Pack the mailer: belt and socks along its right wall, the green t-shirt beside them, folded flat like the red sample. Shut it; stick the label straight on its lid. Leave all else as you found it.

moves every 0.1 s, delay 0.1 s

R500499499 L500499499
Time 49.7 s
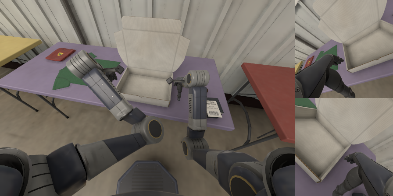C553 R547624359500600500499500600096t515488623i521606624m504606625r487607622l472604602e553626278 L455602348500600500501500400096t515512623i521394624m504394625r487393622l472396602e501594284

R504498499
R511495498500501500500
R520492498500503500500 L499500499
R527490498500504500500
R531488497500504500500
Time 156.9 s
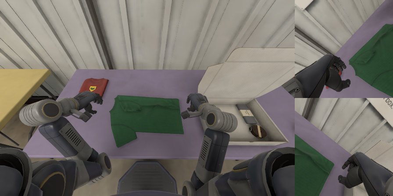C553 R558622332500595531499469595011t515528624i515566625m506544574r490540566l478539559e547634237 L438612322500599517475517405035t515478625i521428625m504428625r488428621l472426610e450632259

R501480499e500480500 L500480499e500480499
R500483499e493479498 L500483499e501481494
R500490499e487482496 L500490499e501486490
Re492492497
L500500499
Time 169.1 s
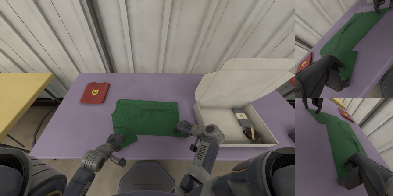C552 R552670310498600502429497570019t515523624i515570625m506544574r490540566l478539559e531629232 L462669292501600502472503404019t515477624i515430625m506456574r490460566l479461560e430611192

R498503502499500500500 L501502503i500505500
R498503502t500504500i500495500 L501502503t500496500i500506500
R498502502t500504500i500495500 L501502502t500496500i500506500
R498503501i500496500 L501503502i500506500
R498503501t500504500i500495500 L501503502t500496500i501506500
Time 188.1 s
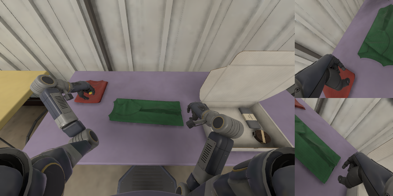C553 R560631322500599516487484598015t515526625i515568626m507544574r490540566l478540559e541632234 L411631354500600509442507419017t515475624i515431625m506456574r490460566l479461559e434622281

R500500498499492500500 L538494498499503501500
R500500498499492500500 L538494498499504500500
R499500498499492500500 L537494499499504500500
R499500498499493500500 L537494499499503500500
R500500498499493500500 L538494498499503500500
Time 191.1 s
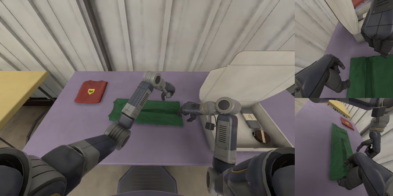C553 R553640321498600501415498553023t515521625i515574626m507544574r490540566l478540559e572632247 L535637357501600501414501449023t515480624i515427625m506456574r490460566l479461559e469616287

R496514501500498500500 L530519499
R496516500 L528521499
R497514500 L521518499
R498510500 L514512499
R499506499 L507506499
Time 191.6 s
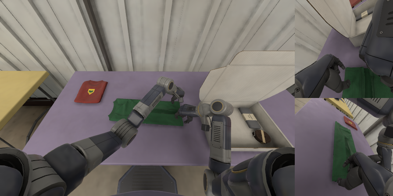C553 R552648322498600501413498550023t515521625i515574626m507544574r490540566l478540559e569633246 L550647357501600500414501449023t515480624i515427625m506456574r490460566l479461559e476611288

hold
L499499499
hold
hold
R499501500 L499501499
R498503500 L499503499
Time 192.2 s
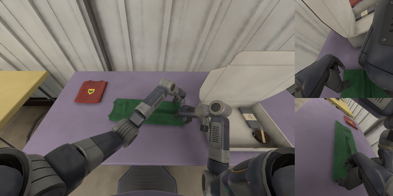C553 R552649322498600501413498550023t515521625i515574626m507544574r490540566l478540559e567633245 L553649357501600501414501449023t515480624i515427625m506456574r490460566l479461559e478611288

R497506499 L498506499
R497507499 L497508499500501499500
R498508500 L496508499
R497508500501499500500 L497508499
R497506499 L498507499
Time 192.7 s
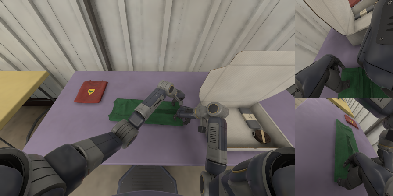C553 R551653323498600501413498550023t515521625i515574626m507544574r490540566l478540559e565633244 L552653357502600501413502450023t515480624i515427625m506456574r490460566l479461559e477612288

R499504499 L498504498
hold
R499500499 L499500499
hold
hold
hold
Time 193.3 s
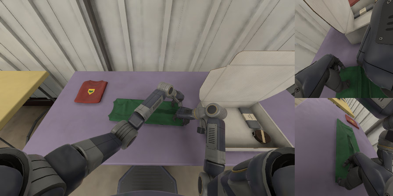C553 R550655323498600501413498549023t515521625i515574626m507544574r490540566l478540559e563634243 L551655357502600501413502450023t515480624i515427625m506456574r490460566l479461559e476613287

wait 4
R498500499
R498501499 L499501499
R499502499
R500502499 L499501499
R500502499 L499501499
R499503499 L499501499
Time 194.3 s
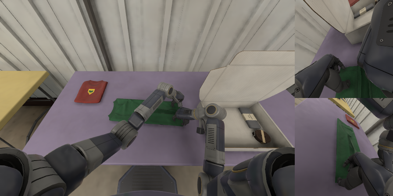C553 R550656323498600501413498549023t515521625i515574626m507544574r490540566l478540559e563634243 L551656357502600501413502450023t515480624i515427625m506456574r490460566l479461559e476613287

R499503499 L499501499
R499503499 L499501499
Lt501500501
L500501500
hold
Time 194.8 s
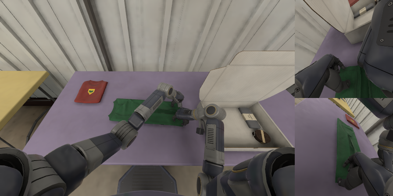C553 R550657323498600502413498549023t515521624i515573626m507544574r490540566l478540559e562634243 L551656357502600501413502450023t515480624i515427625m506456574r490460566l479461559e476613287

L499501499
hold
R499502500t501506500i500495500 Lt500494500i500504501
R498502500t500506500 L498501498
R497502501i500494500 L497502497t500494500i500505500
R497502501t500505500i500494500 L496502498t500494499i500507499
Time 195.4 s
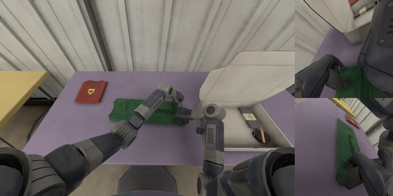C553 R550657323498600502413498549019t515524625i515571626m507544574r490540566l478540559e563634243 L551656357502600501413502450019t515477625i515429626m506456574r490460566l479461559e476613287

R498502501t500504500i500494500 L496502498t500494499i500508499
R498502501t500505500i500494500 L496502498t500495500i500506500
R498502500t500505500i500493500 L496502498i500505500
R497502500t500505500i501493500 L496503498t500497500i500505500
R497502501t500505500i501492500 L496503497t500495500i501506500
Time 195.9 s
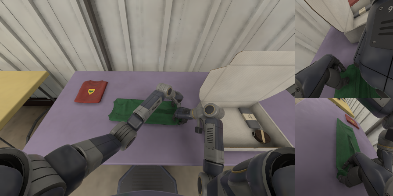C553 R549656324498600502413497549009t515530625i515565626m507544574r490540566l478540559e563634243 L550656356502600501413502450009t515470625i515436626m506456574r490460566l479461559e475614287

R498503501t500505500i501492500 L496503497t500495500i501506500
R498503500t500505500i501492499 L496504497i501506500
R498503500t500505500i501492499 Lt500495500i501507500
R497503500t500506500i500497499 L496503497t500495500i501507500
R497503500t500507499i500498499 Lt500494500i501508499
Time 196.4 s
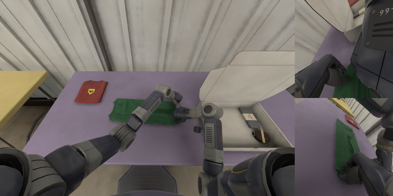C553 R547656325498600502413497549000t515536625i516557627m507544574r490540566l478540559e564634244 L549656356503600501414503450000t515465625i516443626m506456574r490460566l479461559e475615286

R498503500t500508499 L496504498t500494500i501509498
Rt501508499 L497503498t500492499i500504499
Rt502518494i503483494m500500499r500500499l501500499 Lt501490497i502511497
Rt504532484i506469484m500500497r500500497l501500498 Lt503474489i505527488m500500497r500500498l500499498
Rt507542474i509459474 Lt506461479i509540477r500500497l501500497
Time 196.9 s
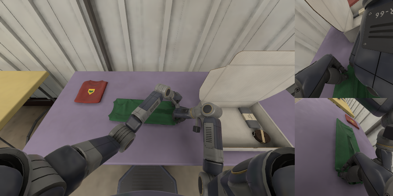C553 R547656325498600502413498549000t514539626i516555626m507544573r490540565l479540559e564634244 L548656355502600501414503450000t515461625i517445627m506456574r490460566l478461559e474616285

Rm500500497r500500497l501500497 Lt506457475i509544472m500500497l501499497
Rm500500497r500500497 Lm500500497r500500497l501499498
Rm500500497l500500498 Lm500500497r500500497l501500498
Rm500500497r500500497l500500498 Lm500500497l500500498
Rm500500497l500500498 Lm500500497r500500497l500500498
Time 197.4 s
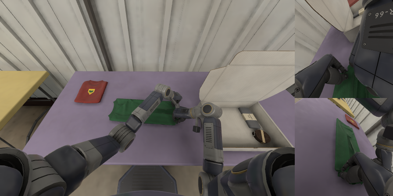C553 R547657325498600502413498549000t514540625i516555626m507544568r490540561l479540555e564634244 L548656355502600501413503450000t515460625i516446626m506456569r491460561l479460555e474616285

Rm500500497r500501497l500501498 Lm500500497l500500498
R498500500499500499500m500500497l500501498 L498501499500500501500m500500497r499499497l500499498
R498495500498499498500m500500497r500501498l500501498 L498496499499501502500m500500497l500499498
R497489500498498498500m500501498r500501498l500501498 L498491499499501503500m500500497
R496485499499498499500m500501498 L497486499500502501500m500499498r500499499l500499499
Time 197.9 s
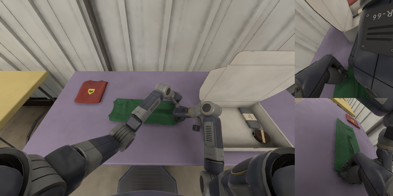C553 R546655325500600500412500548000t514540625i516555626m507544564r490541558l478541552e566633245 L548655355500600500413500451000t515460625i516446626m506456564r490459557l479459552e474615285

R495484499500498500500r499501499 L496483499500502500500r500499499l500499499
R493482499500498500500r499501499 L493481499500502500500
R491480500500498499500r499502499 L491479500500502499500r500499499
R490480500500498498500 L490479500500502498500
R488479500500498498500 L489479500500502498500r500499499
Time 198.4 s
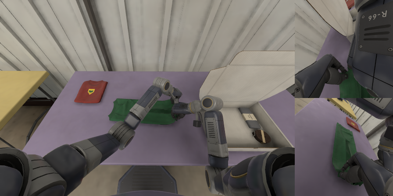C553 R543645325501600499411502545000t514540625i516555626m507545563r490543556l478542551e572632250 L544645355501600500411501454000t515460625i516446626m506455563r490458556l478458551e473614287

R487479500500498498500 L487480500500503497500
R485480501500498497500 L485479501500503497500
R484480501500497497500 L484480500500502497500
R482480500500497497500 L483480501500502497500
R481481500500498497500 L482481500500502497500
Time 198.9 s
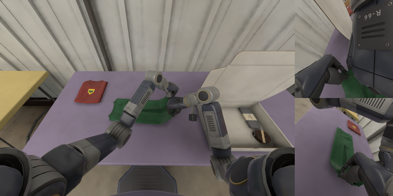C553 R536634326507600499409506541000t514540625i516555626m507545563r489543556l478542551e579628260 L537635355506600500410506458000t515460625i516446626m506455563r490457556l478458551e470615288

R480482501500498498500 L481481501500502497500
R479483501500498498500 L480483501500503497500
R479484501500498497500e504486528 L479484501500502498500
R480486501500498497500e502485527 L480485501500502498500
R482489500500498498500 L483488500500502498500
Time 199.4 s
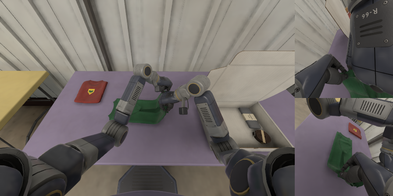C553 R525625326512599500408512537000t514540625i516555626m507545563r489543556l478542551e582621275 L527625356511599500408510461000t515460625i516446626m506455563r490457556l478458551e466615289

R486492500500499499500 L486492500500501498500
R491495500 L491495499
R496498499500500500500
hold
hold
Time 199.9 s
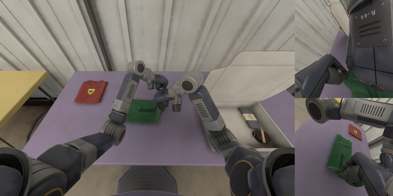C553 R520622327514599499408513536000t514540625i516555626m507545563r489543556l478542551e581617282 L522622356514599500408513463000t515460625i516446626m506455563r490457556l478458551e464615290

hold
hold
hold
R494495499500499499500 L494495501500501499500
R488490499500498498500 L487490502500502498500
R481489500500498497500 L481489502500502497500
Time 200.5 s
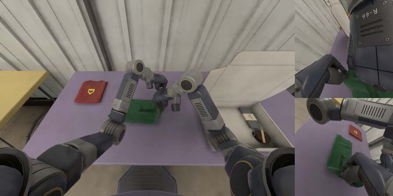C553 R518621327515599500407514535000t514540625i516555626m507545563r489543556l478542551e581617283 L520621357514599500408513464000t515460625i516446626m506455563r490457556l478458551e463615290

R475490501500498497500 L476490502501502497500
R472492502500497497500 L472491501501503496500
R470493502500497497500 L470492501500503496500
R469495501500498497500 L470495502500502497500
R469497501500498497500 L470497502501502497500
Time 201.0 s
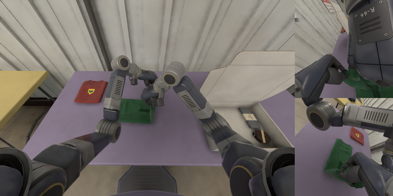C553 R504616328521598500407520530000t514540625i516555626m507545563r489543556l478542551e574609296 L507616358521598500407520468000t515460625i516445626m506455563r490457556l478458551e458615291

R469498501500498497500 L470498501501503497500
R469499501500497497500 L470499502500503497500
R470502501500497497500 L471502502500503497500
R470504502499498497500 L471504502500502497500
R471506502499498497500e478487510 L471506502500502497500
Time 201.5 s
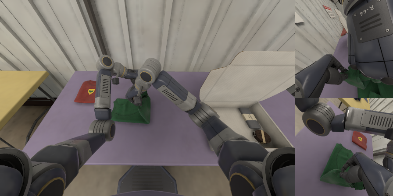C553 R488616329527596500407526526000t514540625i516555626m507545563r489543556l478542551e561602304 L491616359527596500407526473000t515460625i516445626m506455563r490457556l478458551e452615292

R471508501500497497500 L472508501501503497500
R472510501500497497500 L473510501501503496500
R473511501500498497500 L474511501501502496500
R475513501500498497500 L475513501501502497500
R476515501499498497500 L476515501501502497500
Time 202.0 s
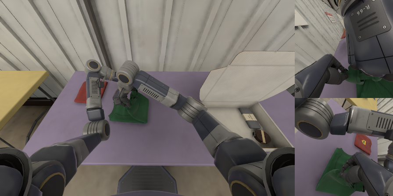C553 R472622330534594500408533521000t515540625i516555626m507545563r489543556l478542551e548596308 L476622360534594500408533477000t515460625i516445626m506455563r490457556l478458551e446616291

R477516501499498497500 L478516502501503497500
R478517500500497497500 L479517501501503497500
R480518500500497497500 L481518501501502497500
R482519501499498498500 L482519501501502497500
R484520501499498498500 L484519500501502497500
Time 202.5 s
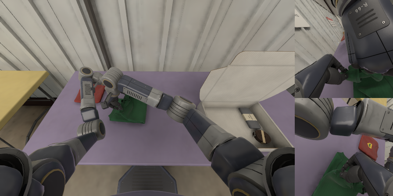C553 R460632331540592500410539516000t515540625i516555626m507545563r489543556l478542551e536594307 L464632362540592500410539482000t515460625i516445626m506455563r490457556l478458551e441616291

R485520500500498497500 L486520500501502497500
R487520500500498497500 L487520500501502497500
R489520500499498497500 L489519500501502497500
R491518500499497497500 L491518500502502498500
R493516499500498498500 L494516500502502498500
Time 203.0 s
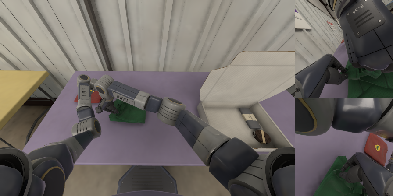C553 R452643331546589500412546512000t515540625i516555626m507545563r489543556l478542551e525592304 L456643362546589500412545487000t515460625i516445626m506455563r490457556l478458551e436614292

R496513499500499498500 L496513500501502498500
R499509499499499499500 L498508499
R500504499500499500500 L500504499
L501501499500500500500
hold
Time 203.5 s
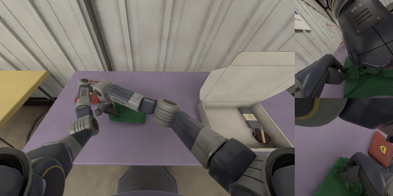C553 R450649331548588501413548510000t515540625i516555626m507545563r489543556l478542551e520591302 L454649362548588500413547489000t515460625i516445626m506455563r490457556l478458551e434612293

hold
R501499499
hold
hold
R502499499 L502499499
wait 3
R501501499 L501501499
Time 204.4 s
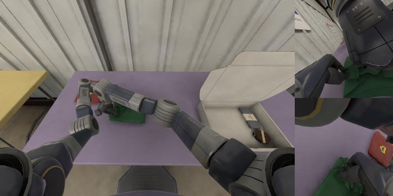C553 R451649331548588501413548510000t515540625i516555626m507545563r489543556l478542551e520591302 L455649362548588500413548489000t515460625i516445626m506455563r490457556l478458551e434612293

R501503499499499500500 L501503499501501499500
R501504499 L501504499
R501504499 L500503499
R501504498 L500503499
R501504498 L501503499501501500500
